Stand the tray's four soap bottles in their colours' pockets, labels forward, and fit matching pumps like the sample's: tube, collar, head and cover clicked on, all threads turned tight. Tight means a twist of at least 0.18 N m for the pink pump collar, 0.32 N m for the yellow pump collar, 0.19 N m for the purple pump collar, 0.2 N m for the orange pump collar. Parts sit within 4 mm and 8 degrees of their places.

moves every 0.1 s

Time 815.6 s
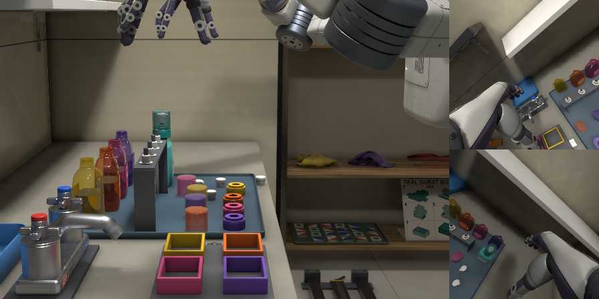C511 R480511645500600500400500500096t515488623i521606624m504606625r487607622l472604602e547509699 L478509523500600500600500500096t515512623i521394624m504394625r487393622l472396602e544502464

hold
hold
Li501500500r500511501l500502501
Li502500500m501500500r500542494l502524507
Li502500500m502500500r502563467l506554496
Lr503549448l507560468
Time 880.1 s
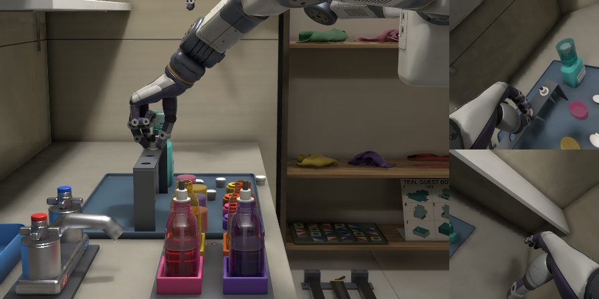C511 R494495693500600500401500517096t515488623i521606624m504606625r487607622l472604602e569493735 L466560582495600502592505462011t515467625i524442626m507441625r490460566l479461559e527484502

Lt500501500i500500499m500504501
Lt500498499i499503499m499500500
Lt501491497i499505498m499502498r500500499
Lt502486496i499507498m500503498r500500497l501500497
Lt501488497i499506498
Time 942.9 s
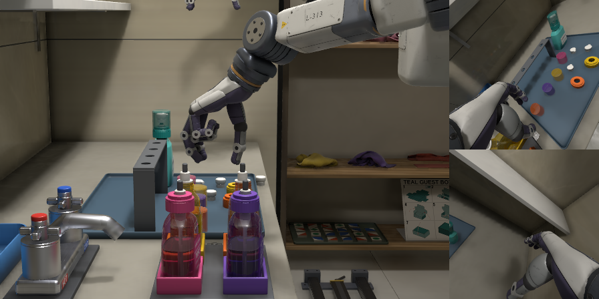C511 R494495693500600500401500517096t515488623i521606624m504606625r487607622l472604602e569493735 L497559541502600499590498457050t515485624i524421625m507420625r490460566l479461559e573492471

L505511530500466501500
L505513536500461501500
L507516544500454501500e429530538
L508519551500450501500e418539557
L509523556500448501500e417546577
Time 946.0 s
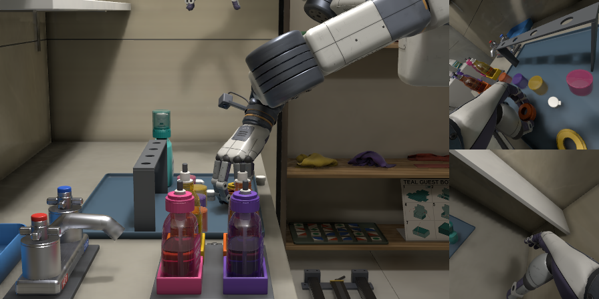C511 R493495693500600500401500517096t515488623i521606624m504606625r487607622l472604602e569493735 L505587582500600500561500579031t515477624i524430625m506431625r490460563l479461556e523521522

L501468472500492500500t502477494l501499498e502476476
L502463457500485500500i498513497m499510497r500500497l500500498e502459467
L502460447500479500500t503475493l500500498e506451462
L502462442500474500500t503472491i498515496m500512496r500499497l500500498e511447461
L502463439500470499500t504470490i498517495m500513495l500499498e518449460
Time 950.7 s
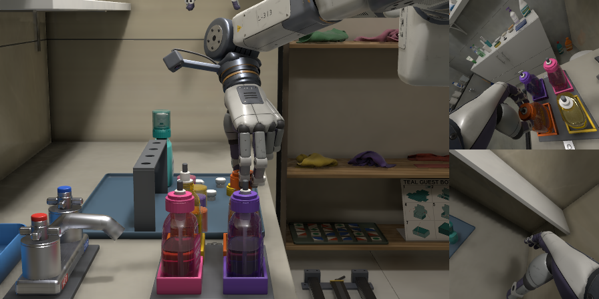C511 R493495693500600500401500517096t515488623i521606624m504606625r487607622l472604602e569493735 L507560508500600500476500597030t515476624i524431625m506432625r490457556l478458551e555486478

L501503500501550500500
L501502500501555500500
L500502500500556500500
L500502500500556500500
L500502500500556500500
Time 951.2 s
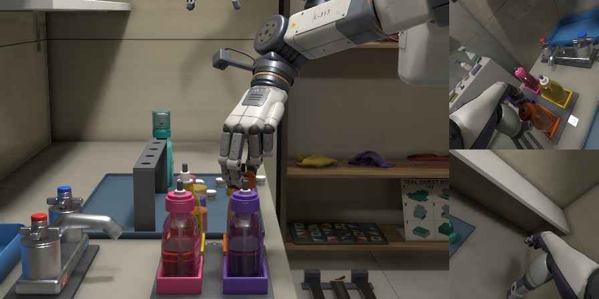C511 R494495693500600500401500517096t515488623i521606624m504606625r487607622l472604602e569493735 L507561508501600500556500583030t516476624i524430625m506432625r490457556l478458551e576491470

L501501500501556500500
L501501500501556500500
L501502501501556500500
L501502501500556500500
L502502500501556500500
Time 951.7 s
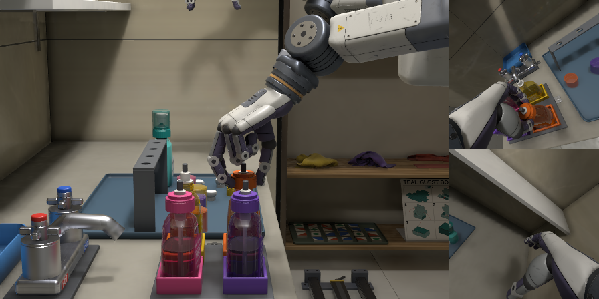C511 R494495693500600500401500517096t515488623i521606624m504606625r487607622l472604602e569493735 L507560509501600499600499507030t516476624i524430625m506432624r490457556l478458551e600493468

L501502500503553499500
L501501500505551498500
L500502500503553499500
L500502499500559501500
L500502499499561502500
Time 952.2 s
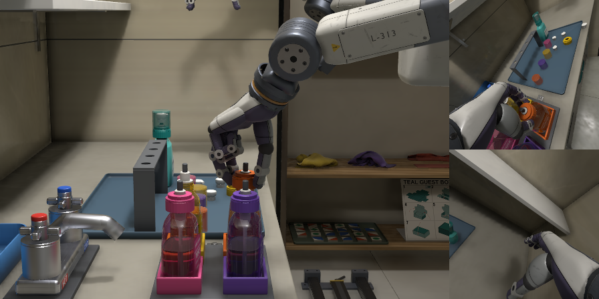C511 R494495693500600500401500517096t515488623i521606624m504606625r487607622l472604602e569493735 L507561508502600500571499429030t516476624i524431625m506432624r490457556l478458551e597491468

L500502500500560501500
L500502500501557500500
L500502500501557499500
L500502500500557499500
L500502500500556499500
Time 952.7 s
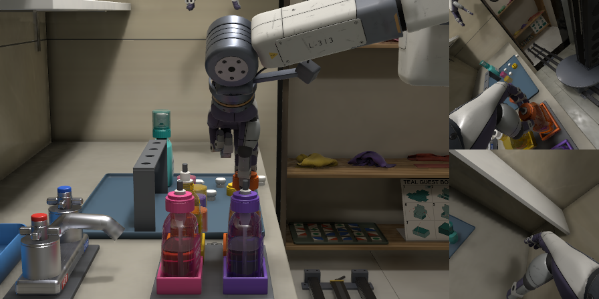C511 R494495693500600500401500517096t515488623i521606624m504606625r487607622l472604602e569493735 L507561508500600500494500400030t516476624i524431625m506432624r490457556l478458551e576491470

L500501500500556499500
L500501500500556499500
L500502500500556499500t502470490m500512496
L500501500500556499500
L500501500500556499500
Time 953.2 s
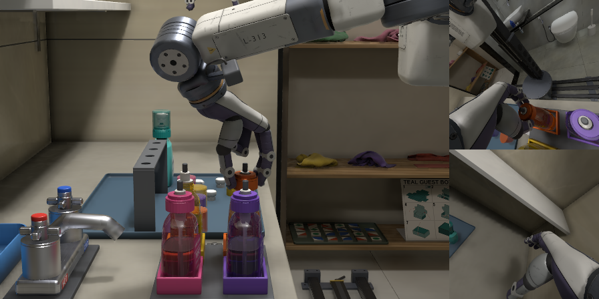C511 R494495693500600500401500517096t515488623i521606624m504606625r487607622l472604602e569493735 L507561508500600500413500451030t515476624i524431625m506432625r490457556l478458551e557491477

L500501500500556499500
L500501500500555500500
L500501500499555500500
L500501500499552500500
L500501500499537499500
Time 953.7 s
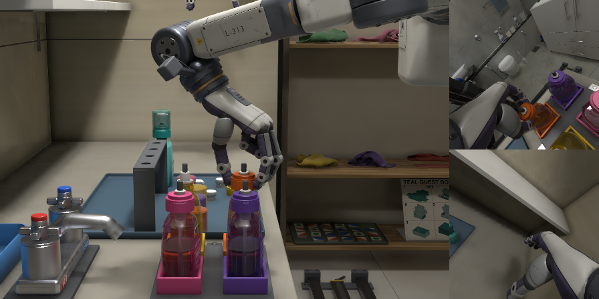C511 R494495693500600500401500517096t515488623i521606624m504606625r487607622l472604602e569493735 L507561508500600500407500536030t515476624i524431625m507432625r490457556l478458551e550491481

L500501500500518499500
hold
hold
Lt502476493i498514496m500510497
Lt501491498i499506499m500504499
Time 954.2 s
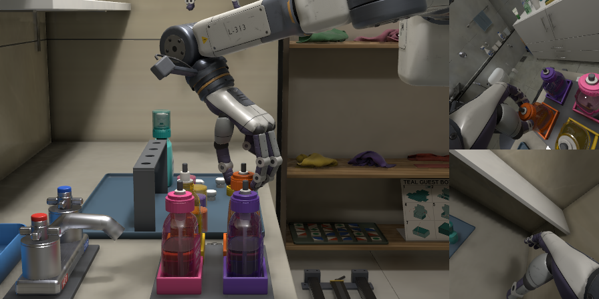C511 R494495693500600500401500517096t515488623i521606624m504606625r487607622l472604602e569493735 L507561509500600500414500551031t515476624i524431625m507432625r490457556l478458551e550491481

Lt500501500i500499500m500499500
Lt500503500i500497500m500497500
Li500496500m500497500
hold
L500500500500499500500t500505500i500495500m500495500r500501501l500500501
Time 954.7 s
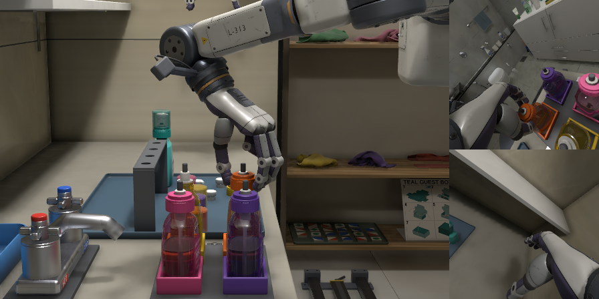C511 R493495693500600500401500517096t515488623i521606624m504606625r487607622l472604602e569493735 L507561508501600500414500550038t515480624i524426625m507428625r490457556l478458551e550492481

L499499500500495500500t500505500m500495500r500502504l500501504
L499498500500489500500m500496500l500501503
L499498499500472501500t500501500m500498500r500501506l501502505
L499499500500455500500t500499500r500501505l500500503e504498497
L500500499500443500500r500501504l500500503
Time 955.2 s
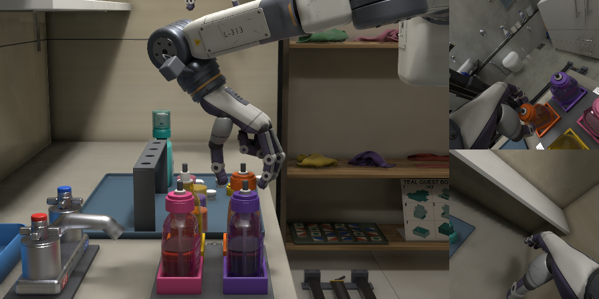C511 R493495693500600500401500517096t515488623i521606624m504606625r487607622l472604602e569493735 L507561508500600500402500520047t515485624i524423625m507423625r490459563l478460557e550492481

L500500500500439500500l500500502
L501500499500439500500r500500502l501501502
L500500500500439500500
L500500499500440500500
L500500500500439501500
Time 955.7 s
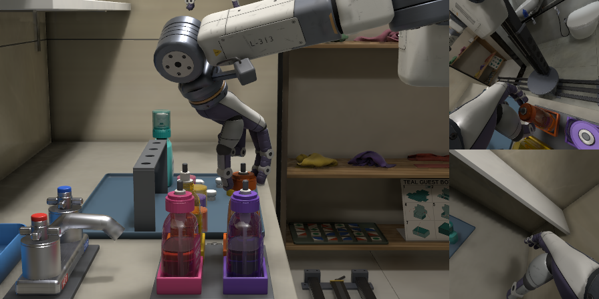C511 R493495693500600500401500517096t515488623i521606624m504606625r487607622l472604602e569493735 L507561508501600499436500423046t515484624i524423625m507423625r490460566l479461559e561492475

L501500499500439501500
L501499500500439501500
L501500500500439501500
L501500500500439501500e554494490
L501500500500442501500
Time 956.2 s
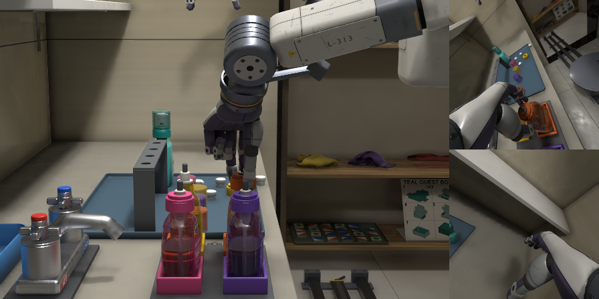C511 R494495693500600500401500517096t515488623i521606624m504606625r487607622l472604602e569493735 L507561508501600499530499405046t515484624i524423625m507423625r490460566l479461559e584490468

L501500501500445501500
L500499501500452501500
L500500501500457501500e524492500
L500500501500462501500
L500500501500464501500
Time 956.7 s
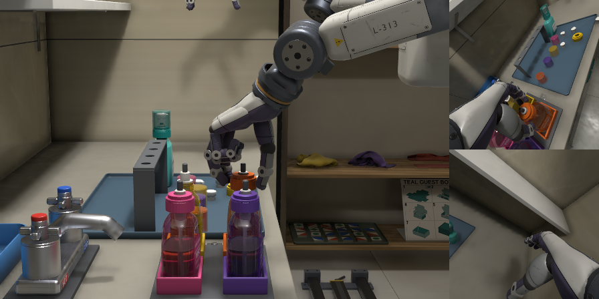C511 R494495693500600500401500517096t515488623i521606624m504606625r487607622l472604602e569493735 L507561508500600499586499449046t515484624i524423625m507423625r490460566l479461559e598486468

L501500501500465500500e508499500
L500500500500465500500e506511499
Re502499500 L499500500500464500500e504519500
L499500500500459500500e498524500
L499500500500452501500e484520500
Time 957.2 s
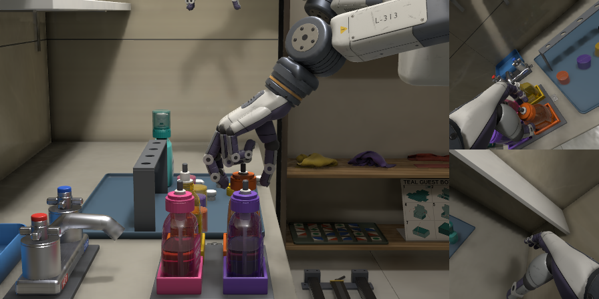C511 R494495693500600500401500517096t515488623i521606624m504606625r487607622l472604602e569493735 L507561509501600500600499507046t515484624i524423625m507423625r490460566l479461559e601491468

L499499500500445501500
L498499500499441501500
L499499500499439500500
L499500500499438499500e427489511
L500500500500438499500
